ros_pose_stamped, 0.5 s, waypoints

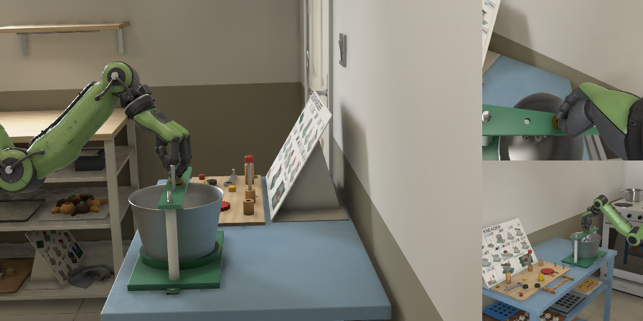R 609 -337 197, 1 0 -100, 82 -58 1, 0, tips 15 46 120, 23 56 124, 5 48 120, -10 40 63. Base. Camera 547 -1770 571, 14 96 -24, 99 -15 -3
pose: {position: {x: 0.6095, y: -0.3367, z: 0.1973}, orientation: {x: 0.888, y: 0.460, z: 0.003, w: 0.003}}
gripper: {position: 0.0000}
thumb: {thumb_x: 0.0154, thumb_y: 0.0459, thumb_z: 0.1203}
index: {index_x: 0.0226, index_y: 0.0556, index_z: 0.1237}
middle: {middle_x: 0.0054, middle_y: 0.0483, middle_z: 0.1199}
ring: {ring_x: -0.0101, ring_y: 0.0404, ring_z: 0.0631}
base: {forward: 0.0000, left: 0.0000, turn_left: 0.000}

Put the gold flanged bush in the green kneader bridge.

pose: {position: {x: 0.6108, y: -0.3381, z: 0.1977}, orientation: {x: 0.888, y: 0.460, z: 0.003, w: 0.003}}
thumb: {thumb_x: 0.0159, thumb_y: 0.0421, thumb_z: 0.1227}
index: {index_x: 0.0227, index_y: 0.0545, index_z: 0.1240}
middle: {middle_x: 0.0059, middle_y: 0.0540, middle_z: 0.1237}
ring: {ring_x: -0.0101, ring_y: 0.0410, ring_z: 0.0584}
base: {forward: 0.0001, left: 0.0000, turn_left: 0.000}
